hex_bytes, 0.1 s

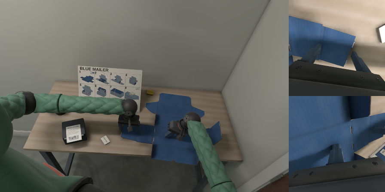R 202 1011 593, -50 87 5, -86 -50 10, 0. L -25 999 621, 1 100 0, -99 1 12, 90. Base. Camera 1882, 5 75 66, 100 -7 0

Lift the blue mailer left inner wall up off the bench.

8007FB820800800800FFF8007FE8338008008002D8800800800
